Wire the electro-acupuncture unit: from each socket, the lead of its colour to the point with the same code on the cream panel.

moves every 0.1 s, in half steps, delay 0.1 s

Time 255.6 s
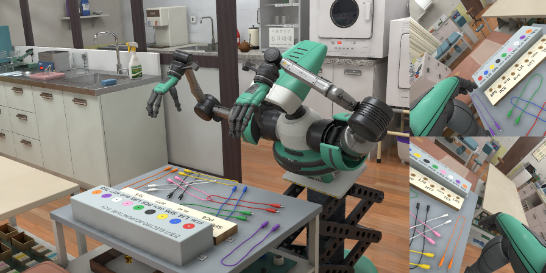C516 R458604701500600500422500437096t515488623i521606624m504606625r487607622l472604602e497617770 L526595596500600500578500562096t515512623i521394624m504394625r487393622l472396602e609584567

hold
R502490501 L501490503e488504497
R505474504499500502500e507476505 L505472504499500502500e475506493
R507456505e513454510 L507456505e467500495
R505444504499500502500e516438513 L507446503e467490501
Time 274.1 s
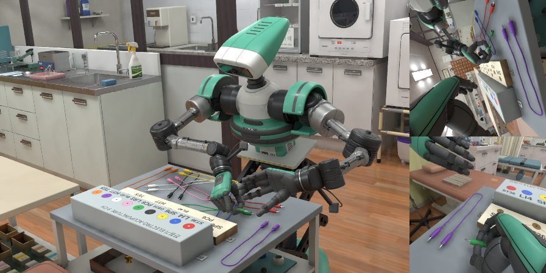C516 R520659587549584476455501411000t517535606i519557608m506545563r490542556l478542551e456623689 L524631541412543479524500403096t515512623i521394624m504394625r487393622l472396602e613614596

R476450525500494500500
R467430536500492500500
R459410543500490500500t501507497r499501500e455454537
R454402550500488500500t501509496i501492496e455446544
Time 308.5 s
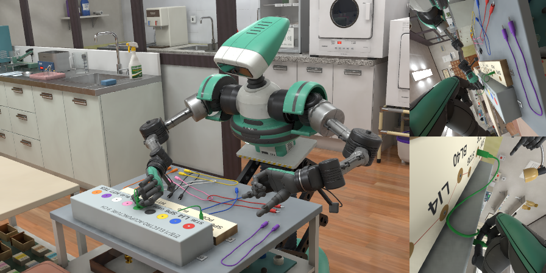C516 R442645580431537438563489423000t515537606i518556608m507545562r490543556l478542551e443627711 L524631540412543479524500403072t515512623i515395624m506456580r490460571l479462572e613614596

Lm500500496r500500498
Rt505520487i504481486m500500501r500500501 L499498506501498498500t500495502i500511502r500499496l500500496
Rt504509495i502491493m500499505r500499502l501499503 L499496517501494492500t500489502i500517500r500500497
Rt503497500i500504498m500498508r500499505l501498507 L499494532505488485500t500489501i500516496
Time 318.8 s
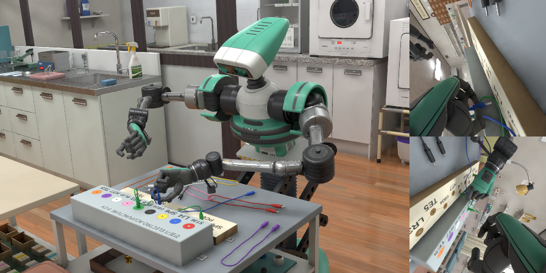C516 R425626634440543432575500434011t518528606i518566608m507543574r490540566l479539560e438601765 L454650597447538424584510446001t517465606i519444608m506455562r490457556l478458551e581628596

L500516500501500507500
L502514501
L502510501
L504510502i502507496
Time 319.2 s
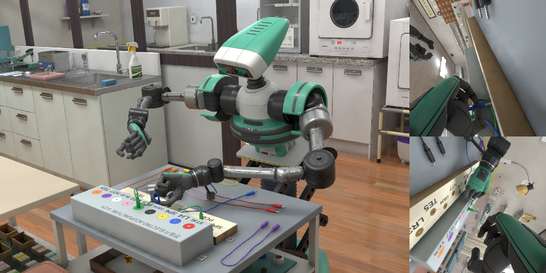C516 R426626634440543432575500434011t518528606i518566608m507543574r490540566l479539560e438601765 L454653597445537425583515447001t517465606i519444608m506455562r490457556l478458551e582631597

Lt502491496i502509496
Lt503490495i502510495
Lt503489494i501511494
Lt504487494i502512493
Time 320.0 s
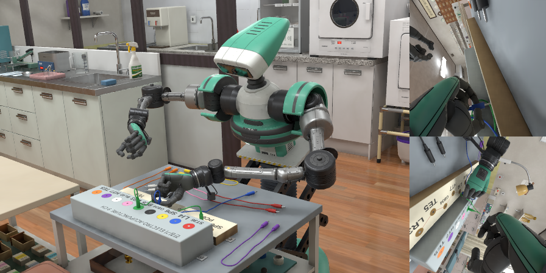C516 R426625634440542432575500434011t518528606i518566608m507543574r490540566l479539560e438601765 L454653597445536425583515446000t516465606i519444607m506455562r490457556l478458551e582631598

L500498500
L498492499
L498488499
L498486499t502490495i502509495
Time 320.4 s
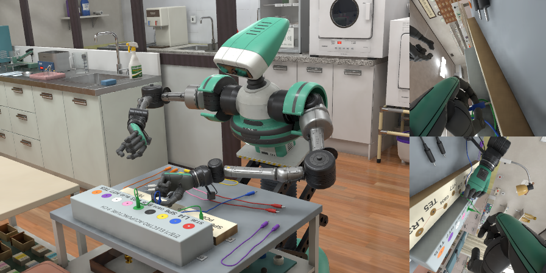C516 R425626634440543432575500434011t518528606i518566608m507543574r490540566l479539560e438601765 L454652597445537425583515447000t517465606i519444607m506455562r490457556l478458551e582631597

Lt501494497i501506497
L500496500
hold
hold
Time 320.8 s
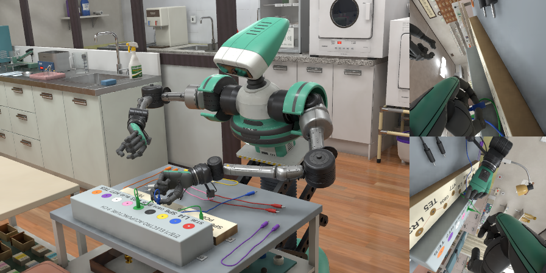C516 R425625634440542432575500434011t518528606i518566608m507543574r490540566l479539560e438601765 L454651597445537425583515447001t518465606i519444608m506455562r490457556l478458551e582630597

L500500500499500493500
L502500501499500487500e488468488
L502504501500500485500
L503506499499500487500
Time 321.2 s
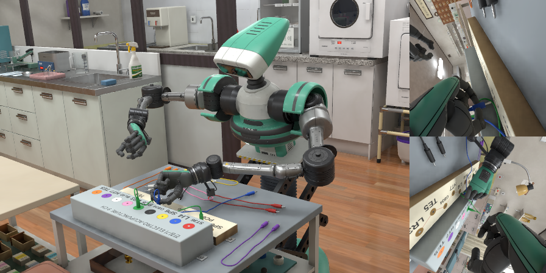C516 R425626634440543432575500434011t518528606i518566608m507543574r490540566l479539560e438601766 L454651597447539425584510446001t518465606i519444608m506455562r490457556l478458551e580627596

L500510500
L500512500
L500510500
L500506500
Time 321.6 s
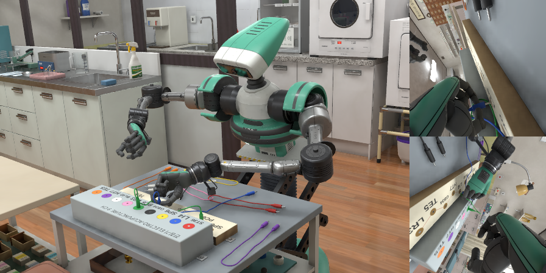C516 R425626634440543432575500434011t518528606i518566608m507543574r490540566l479539560e438601765 L454653597449542424584505446001t518465606i519444608m506455562r490457556l478458551e579625595

hold
Lt501493497i501507496
L502502501501500498500t502491496i502508495
Lt502490496i502510495
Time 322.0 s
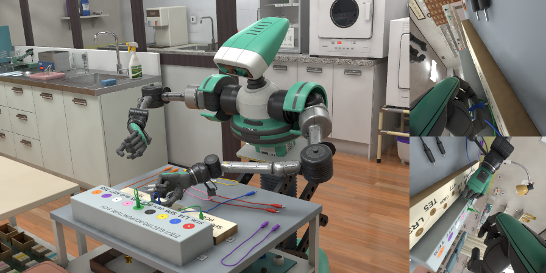C516 R426625634440542432575500434011t518528606i518566608m507543574r490540566l479539560e438601765 L454654597449542424584505446001t517465606i519444608m506455562r490457556l478458551e579625595

Lt502488495i502511494
Lt502487494i502512493
L501504498t503481489i503518488m500500501
L503510497t504478486i504520484
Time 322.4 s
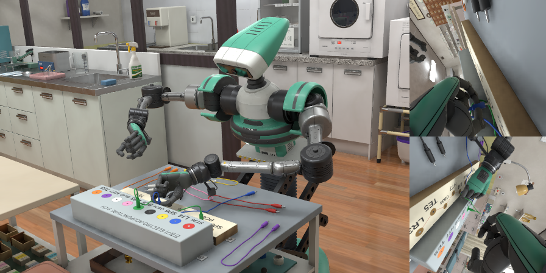C516 R425626634440542432575500434011t518528606i518566608m507543574r490540566l479539560e438601765 L454654597450542425584505446000t517465606i520444608m506455562r490457556l478458551e579625595

L503516497i504521485
L503522497
L503524497t504478485
L505528498
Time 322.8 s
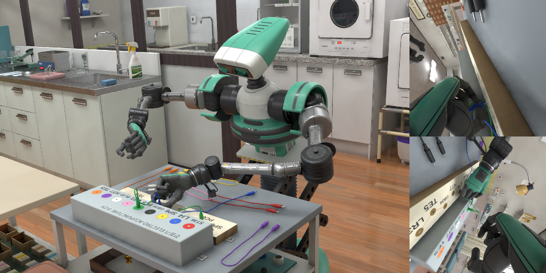C516 R426625634440542432575500434011t518528606i518566608m507543574r490540566l479539560e438601765 L454655597449542425584505446000t516464606i519444608m506455563r490457556l478458551e579626596

L506532496
L504530495
L506524496
L506522496
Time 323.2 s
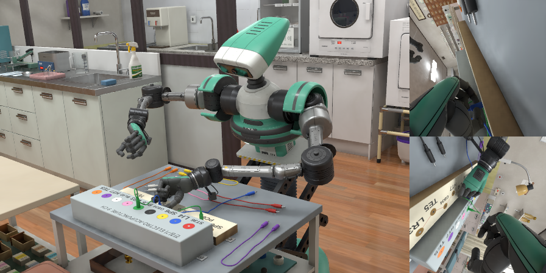C516 R426625634440542432575500434011t518528606i518566608m507543574r490540566l479539560e438601765 L455657597449541425584506446000t515463605i519443608m506455563r490457556l478458551e580628596

L503516497
L503506497
L503502499
hold
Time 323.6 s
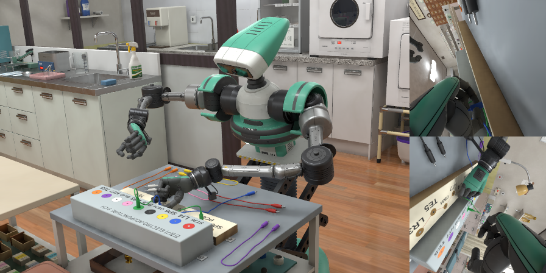C516 R426626634440543432575500434011t518528606i518566608m507543574r490540566l479539560e438601765 L455657597449542425584506446000t515463605i519443608m506455563r490457556l478458551e580627596

hold
Rt500502500i500498499 Lt505479486
Rt500504499i500496498m500500499l500500499 L503504497t504485491i503515489m500501502r500501502l500501501
Rt500502500i500498500m499500500l500499500 Lt503497498i501502497m500500506r500502506l501501503
Rt500504499i501496499m500500499r500500499l500500499 Lt502507500i499492499m500502508l501502507
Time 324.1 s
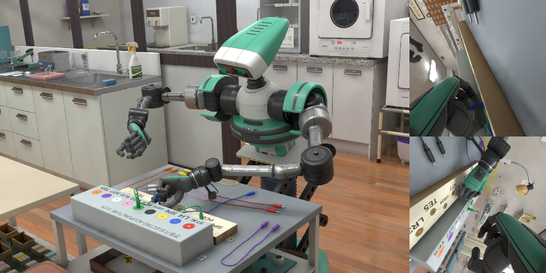C516 R425625634440542432575500434009t518530606i518564607m507543574r490540566l479539560e438601765 L455657597449542425584505446000t516463606i519443608m506455563r490457556l478459551e580627596

Rt500499501i500501501m500500501r500500501l500500501 Lt501509502i498491500m500501508r500501508l500501505
Lt501510502i498492500r500501505
Rr500500501 Lt500505501i499496500m500500503r500501503l500500502
Lt500501500i500499500r500500501
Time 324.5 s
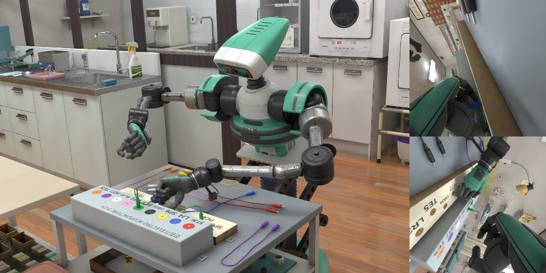C516 R426626634440543432575500434007t518531606i518563608m506543574r490540566l479539560e438601765 L455658596450542425584505447011t517471607i517434608m506457573r490460565l478460557e580627596

Li500501500r500500501
Rl500500499 L499498502l500500501
L501496503
L505492509
R502500501 L510482513
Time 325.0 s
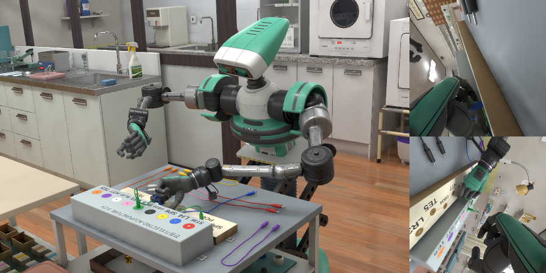C516 R425625634440542432575500434009t518530607i518564608m506543575r490540566l479539560e439601765 L455657597450542425584505446012t517472607i517434608m506457574r490460566l478460559e580627596

R515498500507502494500 L514460513
R537498501514504489500 L520438509
R568494499523506477500 L529414497e526446481
R594494499532508470500 L542400479500504500500
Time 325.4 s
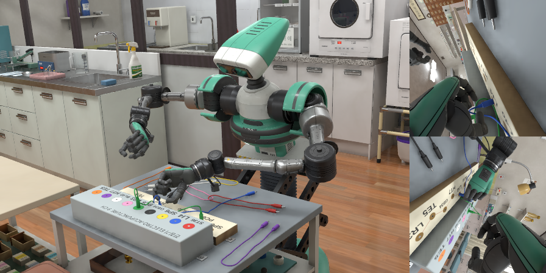C516 R429626634441548435574500433009t518530607i518564608m506543575r490540566l479539559e438600764 L458649599450542425584505446012t517472607i517434608m506457574r490460566l478460559e582624594

R615496497534508467500e482480446 L555404454498506499500
R625500498535510465500e482476431 L566422433499508497500
R627502498533510464500e484476426 L572442415499508497500
R626504500532508466500 L574458406501508498500
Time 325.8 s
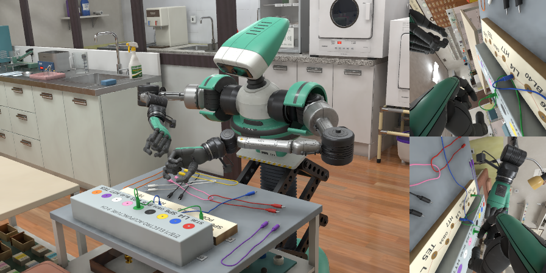C516 R453626635453575453570500429009t518530607i518564608m506543575r490540566l479539559e434597753 L469630590447542426582503443012t517472607i517434608m506457574r490460566l478460559e596609591

R624508499530508467500 L574474399501506498500
R623510499528508466500 L575482397499506497500
R616514500525508467500 L571490402499506497500
R607516500524506469500e508492427 L564492408
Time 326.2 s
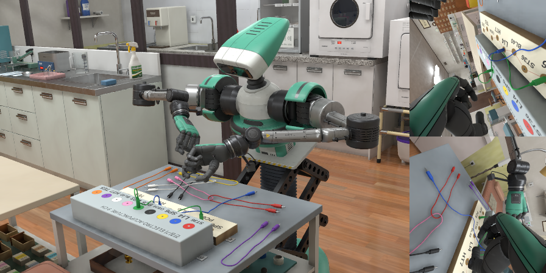C516 R480629636471592475566500425009t518530607i518564608m506543575r490540566l479539559e433593736 L485624569444542429579502439012t517472607i517434608m506457574r490460566l478460559e614600594

R607522499525506467500e509496428 L564498408501504498500e532514516
R612528498527508464500e513510425 L569502401501506498500
R614540499528508460500e517524427 L572506398501506498500
R607548499530510456500 L568500399498506499500
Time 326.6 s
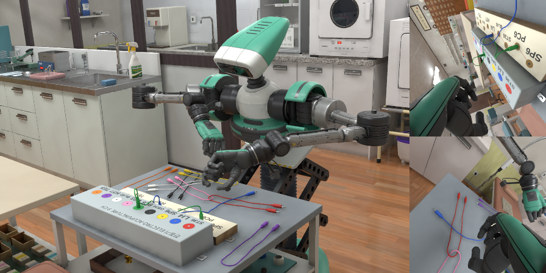C516 R505634637494600495561500421009t518530607i518564608m506543575r490540566l479539559e435593719 L499623549442543431577501436012t517472607i517434608m506457574r490460566l478460559e622601598

R594558499530510456500 L555500417
R576570500531510454500 L539502445498504499500
R555576500527508457500 L520500469
R535578500523508462500e509574500
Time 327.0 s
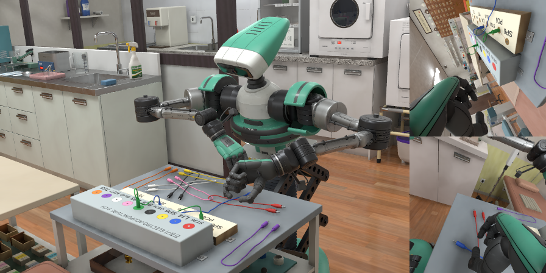C516 R527646637526595518556500417009t518530607i518564608m506543575r490540566l479539559e439604707 L511623531440543432575500434012t517472607i517434608m506457574r490460566l478460559e622603598

R517564501515506471500e508556508
R506542502506504485500
R502520501502502494500 L502498501
R502508501501500498500
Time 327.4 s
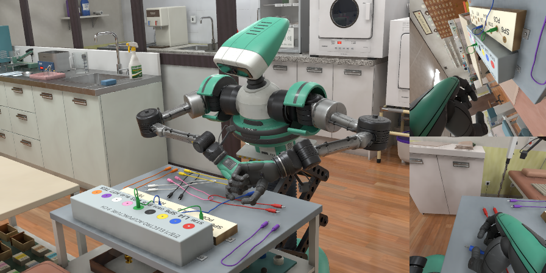C516 R533658638546584527552499415009t518530607i518564608m506543575r490540566l479539559e440616708 L512623529440543432575500433012t517472607i517434608m506457574r490460566l478460559e622604598

hold
hold
R499500502
R499508502499504502500
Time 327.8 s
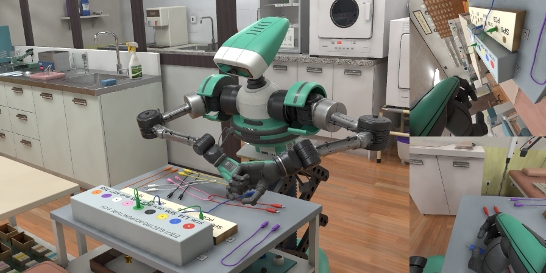C516 R533659638547584528552499415009t518530607i518564608m506543575r490540566l479539559e441617708 L512624529440543432575500434012t517472607i517434608m506457574r490460566l478460559e622604598

R499518502500508500500
R499526502500508500500
R499532502499508502500
R500530500499506502500
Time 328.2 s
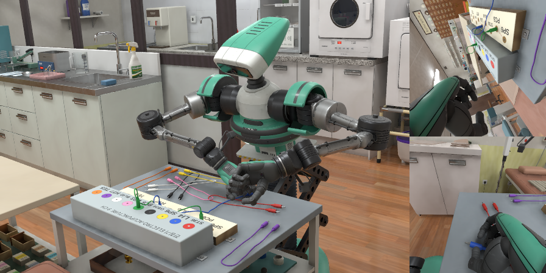C516 R533664638548584525548499412009t518530607i518564608m506543575r490540566l479539559e440618709 L512624529440543432575500434012t517472607i517434608m506457574r490460566l478460559e622604598

R500522500
R500514500
R499508502
R499508502t499500500l500500501
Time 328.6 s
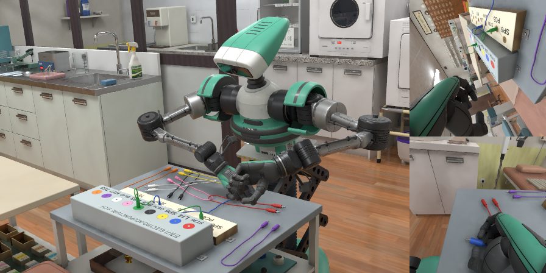C516 R533668638548584524546499411009t518530606i518564608m506543575r490540566l479539559e441620710 L512623529440542432575500434012t517472607i517434608m506457574r490460566l478460559e622604598

hold
hold
Rt499503500i500497500
Rt499505500i500495500
hold
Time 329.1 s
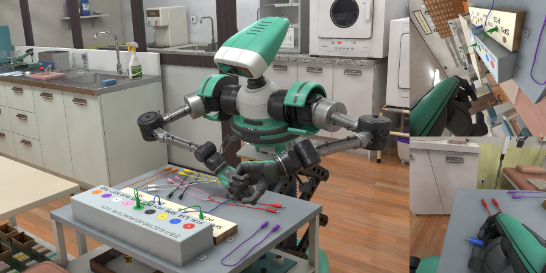C516 R533668638548585523546499411008t518530606i518563608m506543575r490540566l479539560e441620710 L512624529440542432575500434012t517472607i517434608m506457574r490460566l478460559e622604598

Ri500496500
Ri500496500
Rt499498500i500500501
Rt500503498i501495498m500500498r500500498l500500499
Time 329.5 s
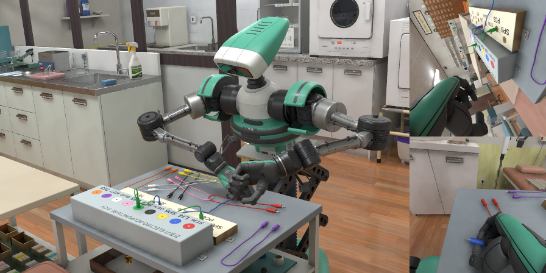C516 R533668638548585523546499411002t518535606i518559608m507543574r490540566l479539560e441620710 L512624529440542432575500434012t517472607i517434608m506457574r490460566l478460559e622604598

Rt501509495i502490495m500500497r500500497l500500497
Rt501513494i502487493m500500497l501500497
R499506502503500499500t501513494m500500497r500500497l501501497
Ri500488493m500500497r500500497
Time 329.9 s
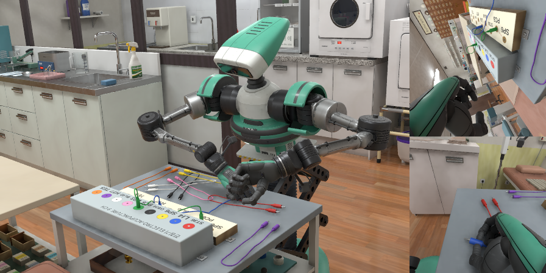C516 R533668638548585523546499411000t519535605i521557607m507543572r490540564l479539557e441620710 L512624529440543432575500434012t517472607i517434608m506457574r490460566l478460559e622604598

Rt501513493i496489494m500500497l500500498
R499504502t501513493m500500497r500500497l500500498
R499494502m500500497l500500498
R499480502
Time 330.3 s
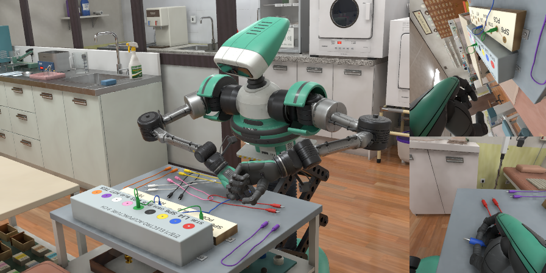C516 R533668638548585524546499411000t518536606i519556607m507543568r491540561l479540555e441620710 L512624529440542432575500434012t517472607i517434608m506457574r490460566l478460559e622604598

R500466500t501512494m500500497r499501497l500501498
R502462501t501507497i502492497m500500497e495478496
R502468501t500506497i501494497l500501498
R500478500t501506497i501494497m500501498r500501498
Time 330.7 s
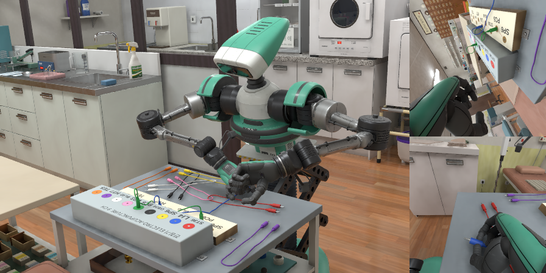C516 R533662638548584524546499411000t518535606i519556608m507543564r490541558l479541552e440617709 L512624529440542432575500434012t517472607i517434608m506457574r490460566l478460559e622604598

R500488500l500501499
Rm500502499r500502499
R500498500
hold
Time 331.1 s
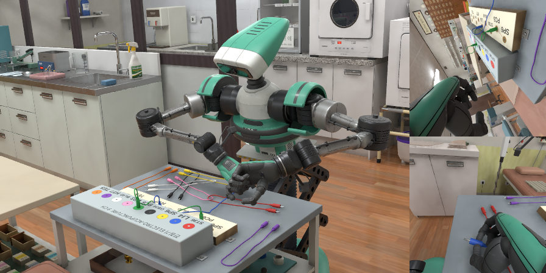C516 R533659638548584524546500411001t518535606i519556608m507545562r490542556l478542551e440615709 L512624529440542432575500434012t517472607i517434608m506457574r490460566l478460559e622604598

R498496499
R496484494495500507500
R491468485491498516500
R483444473484496526500
R473424458478496536500
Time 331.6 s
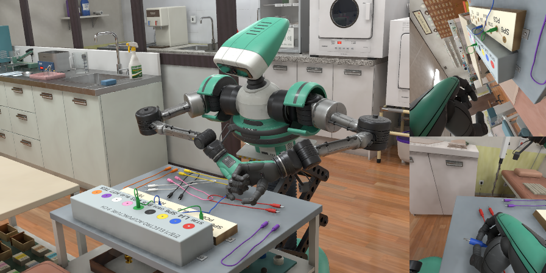C516 R531656636543587522546499411001t518535606i519556608m507545562r490543556l478542551e440612708 L512624529440543432575500434012t517472607i517434608m506457574r490460566l478460559e622604598

R461420444475496542500e510418467
R455426433475494543500
R448434425473494543500
R444444419473496543500t501507496i501493496
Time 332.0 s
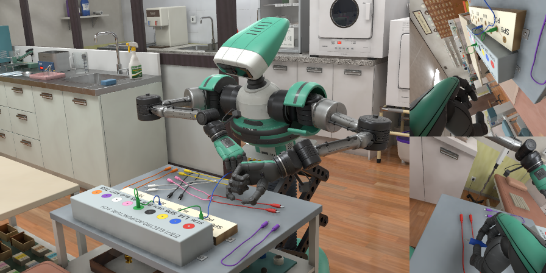C516 R523641624516599507550498414001t518535606i519556608m507545562r490543556l478542551e442597701 L512624529440542432575500434012t517472607i517434608m506457574r490460566l478460559e622604598

R441456415474496541500t501509496i502492496e522454475
R438464412472496540500t501510495i502490495e524460475
R436472411470496539500t501512494i502489494e520474478
R436480411471496537500t501513493i501488493e521484476
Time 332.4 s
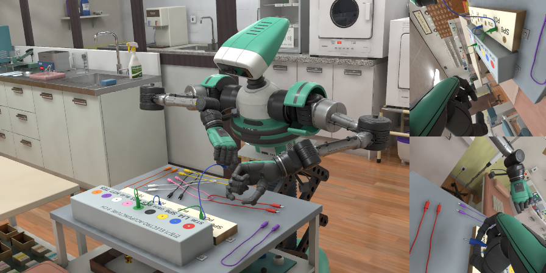C516 R509631605485598486554496416001t518535606i520556608m507545562r490543556l478542551e446587695 L512624529440542432575500434012t517472607i517434608m506457574r490460566l478460559e622604598

R435488409471496537500t502514492i500487492e522490475
R433494408470496539500
R432502410467496540500
R433506412466496542500
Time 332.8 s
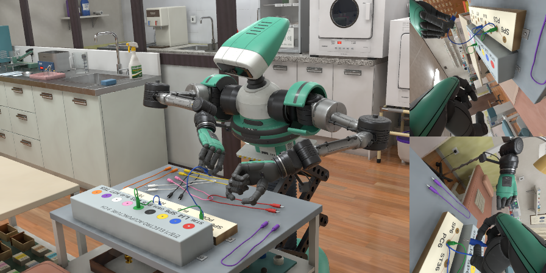C516 R494627584460585466558495419000t517535606i520555608m507545562r490543556l478542551e451585690 L512624529440543432575500434012t517472607i517434608m506457574r490460566l478460559e622604598

R438514416466498542500
R442522423465498540500
R449530432467496536500
R456536442472496529500e518552479
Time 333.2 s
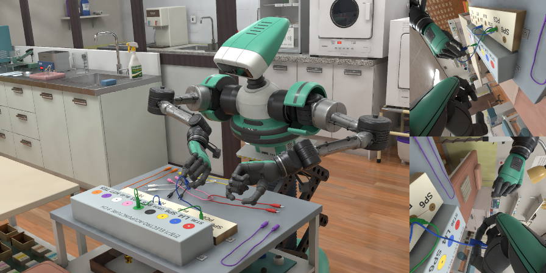C516 R478629563437555446561493421000t517535606i521555608m507545562r490543556l478542551e456593683 L512624529440543432575500434012t517472607i517434608m506457574r490460566l478460559e622604598

R468538458480498520500e516544483
R481538474491498511500
R490532487
R495516496t503511495i500491495
